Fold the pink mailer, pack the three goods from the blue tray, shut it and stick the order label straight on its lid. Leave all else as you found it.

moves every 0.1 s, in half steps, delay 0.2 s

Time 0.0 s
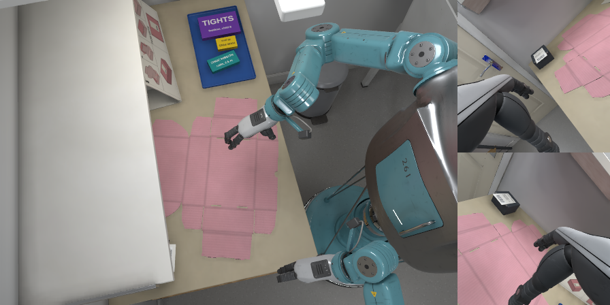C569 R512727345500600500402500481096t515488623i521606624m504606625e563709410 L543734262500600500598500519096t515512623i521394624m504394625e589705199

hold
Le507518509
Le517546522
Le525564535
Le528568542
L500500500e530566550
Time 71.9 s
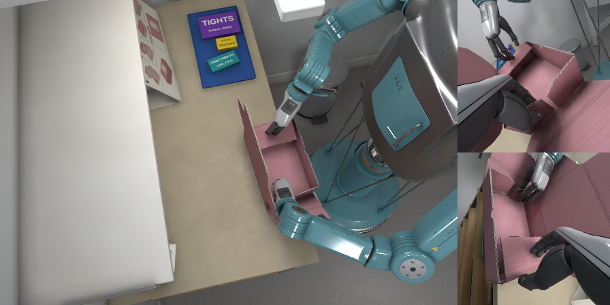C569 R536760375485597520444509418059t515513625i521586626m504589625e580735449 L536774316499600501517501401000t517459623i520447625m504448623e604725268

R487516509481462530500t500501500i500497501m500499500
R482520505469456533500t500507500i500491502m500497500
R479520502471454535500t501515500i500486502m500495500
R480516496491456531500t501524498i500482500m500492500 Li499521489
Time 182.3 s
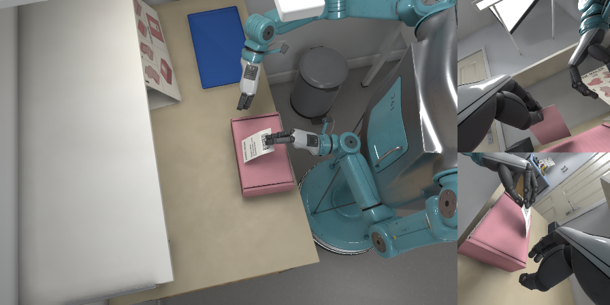C569 R509747389483598497479494402035t515522624i521571626m504572625e578713451 L527745353410542512543587521000t515460624i522451625m504446625e605747283

L502500498500500500500
L502500500
hold
R500504488502494500500 L500502498t503490497i499503498m501502499
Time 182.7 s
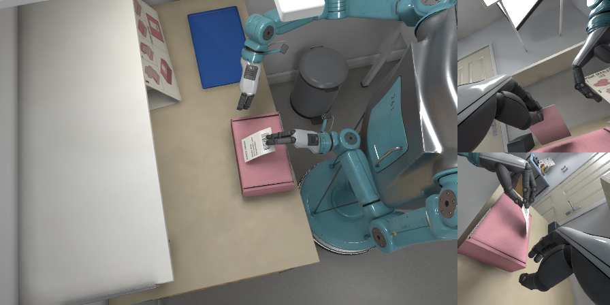C569 R509747389483598497479494402035t515522624i521571626m504572625e578713451 L527745353409541511542586527000t515460624i522451625m504446625e606747286

R500508472502488498500 L499506496t503491497i499503498
R501510462502486498500 L501512496t503492497i499503498
R501510462502486498500 L504518497i500502499m500501499
R501510464502484498500 L508522501t502492498
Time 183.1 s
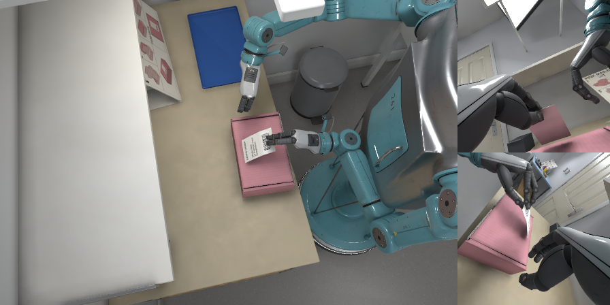C569 R509748385484599497485495401035t515522624i521571626m504572625e576714448 L528746353409541511542586527000t515460624i521451625m504446625e606747285

R501510462502484498500 L514524502
R501510462502484498500 L516526502t502493498e502500500
R501510462502484498500 L516526502
R501510462501486496500 L512526502
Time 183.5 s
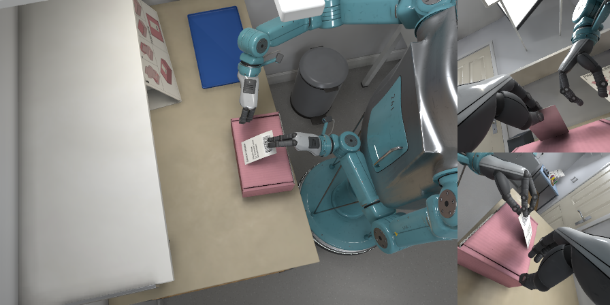C569 R509750378486599497494496400035t515522624i521571626m504572625e572714443 L529750353409541511542587527000t515461624i521451625m504446625e607747285

R501510462501486496500 L510524503i499501499
R501508462502484498500 L508522501i499501499
R501510464502484498500 L506518501
R500506474 L504510499
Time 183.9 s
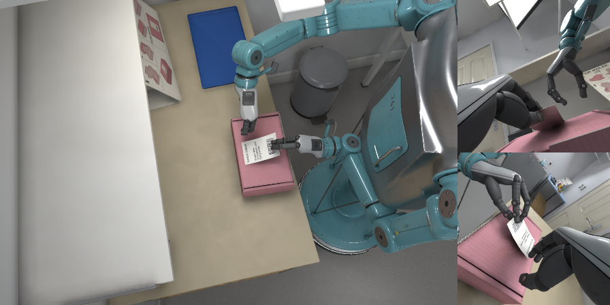C569 R509753370489599497505497400035t515522624i521571626m504572625e568714436 L532755353409541511542587527000t515461624i521451625m504446625e608747286

R501502490500496500500 L502504500
hold
hold
hold
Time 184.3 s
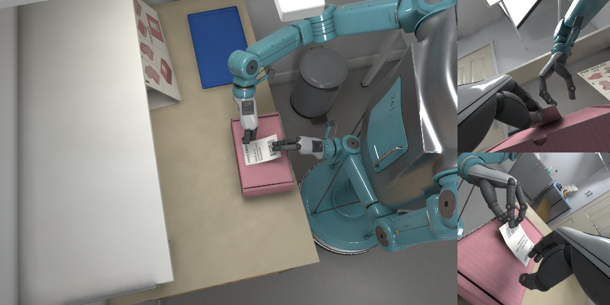C569 R510754365490599497513498401035t515522624i521571626m504572625e565713431 L533757353409541511542587527000t515461624i520451625m504446625e608747286

R503502479
R506506457
R507506447
R507508449
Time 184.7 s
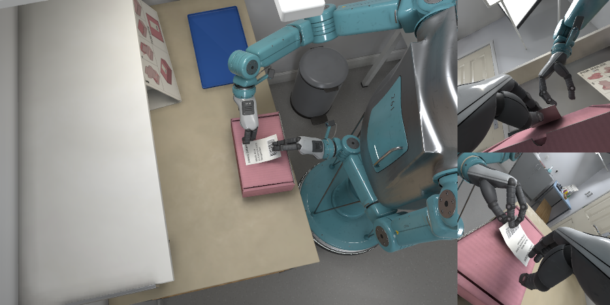C569 R510754362490599496513498401035t515522624i521571626m504572625e565714428 L533758354409541511542587527000t515461624i520451625m504446625e608747286

R504520459
R504532469
R502530484
R501522494
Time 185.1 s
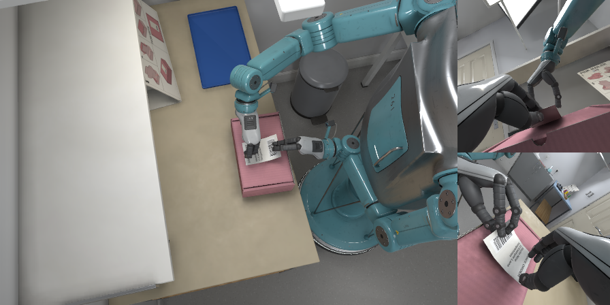C569 R511756353490599496513498401035t515522624i521571626m504572625e564715423 L533758353409541511542586527000t515461624i520451625m504446625e608747286

R500518502
R500516502
R500516502
hold
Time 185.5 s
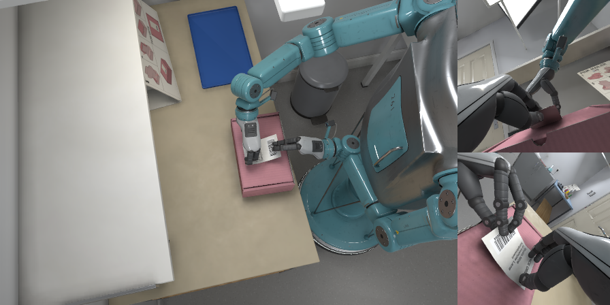C569 R511761351490599496513498401035t515522624i521571626m504572625e564716421 L533758353409541511542586527000t515461624i520451625m504446625e608747286

hold
Ri500501499 Lt501496499i500501500m500501500
Rt499500500 Lt501500500i500499500m500501500
Ri501501500 Lt500501500m500499500
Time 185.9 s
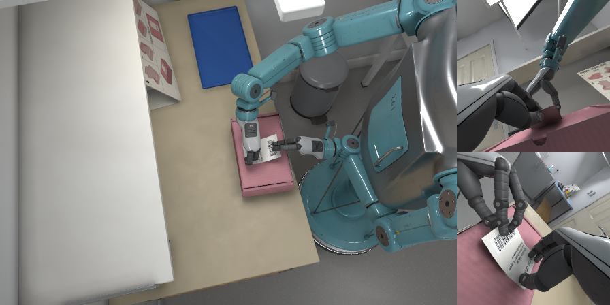C569 R511761351489599497513498401035t515522624i521571626m504572625e564716421 L533758353409541511542587527000t515461624i520451625m504446625e608747286

Rt499499501 Lt500502500i500498501m500498500
Ri500500501 Lt500502500i500496501m500497500
R500514502t500502500i500499500m500499500 Lt500502500i500492502m500496500
Rt500507499i499496499m500497499 Lt501508500i500486501m500492500
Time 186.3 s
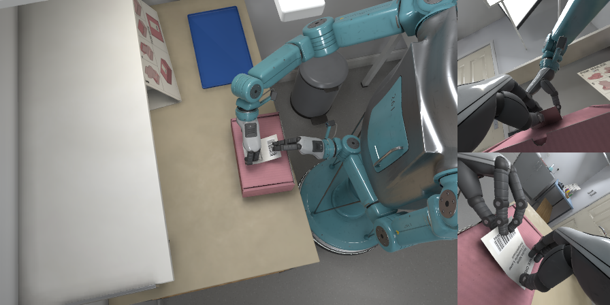C569 R511761351489599497513498401035t515522624i521572625m504572625e564716421 L533757353409541511542587527000t515463624i520451625m504445625e608747286

Lt501509499m500494500
Rt500505500i500498500m500499500 Lt501509499
Rt500499501i500503501m500502501 Lt502506500i501496499
Rt500498501
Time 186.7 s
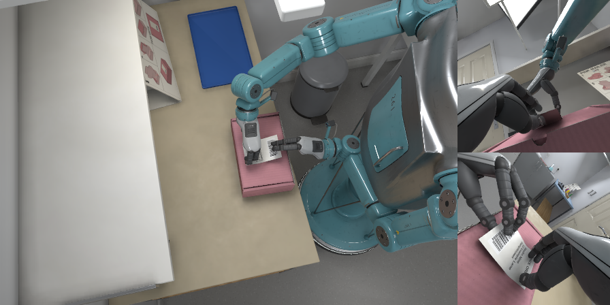C569 R511761351489599497513499401031t515523624i521569625m504570625e564716421 L533758353409541511542587527014t514469624i520441627m504438625e608747286

Ri500504500
Rt499498500i501503500
Lt501499500
hold
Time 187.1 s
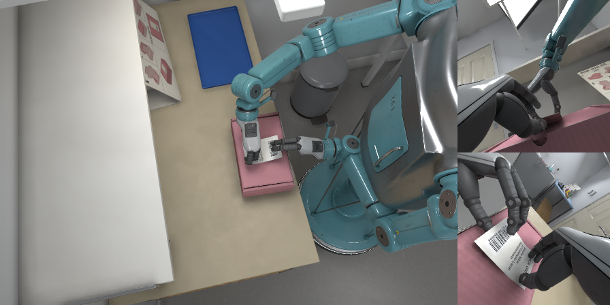C569 R511761351489599497513499401034t516522625i521571625m504572626e564716421 L533758353409541511542587527022t515475624i521437626m504437625e608747286

Ri500500501 Lt502498500
Lt501498500
L502500502t501498500
L514496502t501498500
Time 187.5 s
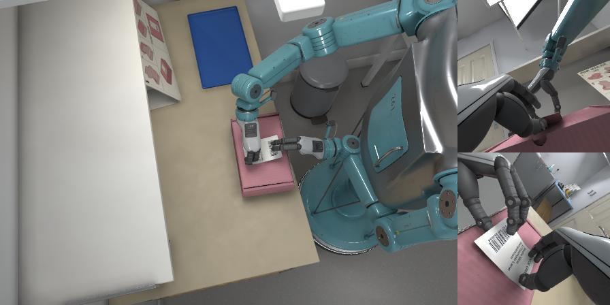C569 R511761351489599497513498401035t515522624i521572625m504572626e564716421 L533757353409541511542587527021t515474624i521437626m504437625e608747286

L531492504t501498500
Ri499500499 L543490506
L538486501t500498500
L521470475496502499500t499498500e511498460
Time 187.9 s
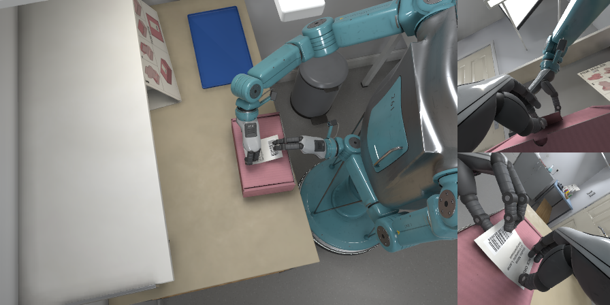C569 R511761351490599496513498401035t516521624i521572626m504572626e564716421 L536757354409541511542587527019t516472624i521437626m504437625e610748286

R500510502t498499500 L506454443492504499500
R500492502 L497454422492506499500
R506472503 L494464414492506499500
R537466507t500500501e509498537 L492476410490506499500
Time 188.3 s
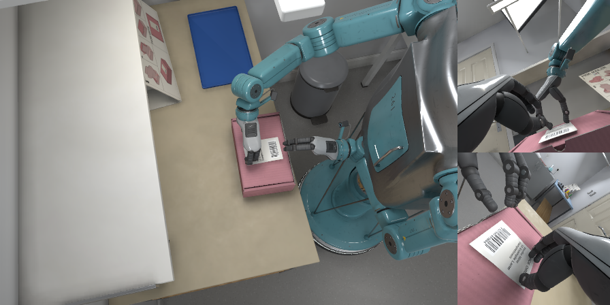C569 R512761351489599497513498401035t515522624i521572625m504572626e564716421 L542751349410542511543587524017t515470624i521437626m504437625e614747278

R570482508 L489484409490506499500
R558510508t501501500 L489488407490506499500e490454398
R523530503 L489490407490506499500e488446401
R502534500 L487492405492504499500e491438404
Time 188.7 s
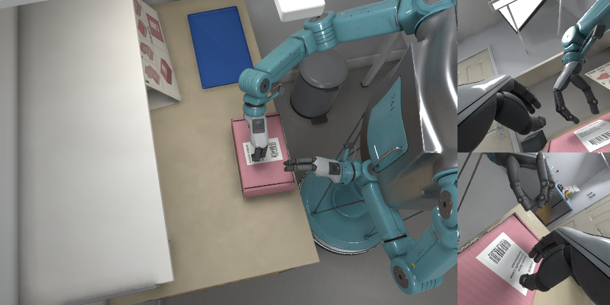C569 R521757352489599497513498401035t514521625i521572625m504572626e568718429 L540745328411544513546588515017t515469624i521437626m504437625e614739252

R500526498 L488492413492504499500t500503500i500497500m500497500
R500514500 L495494446t500509500i500491500m500491500
R500512502 Lt500514500i500486500m500486500
R500512502t501500500 L498502498t500517500i500483500m500484500
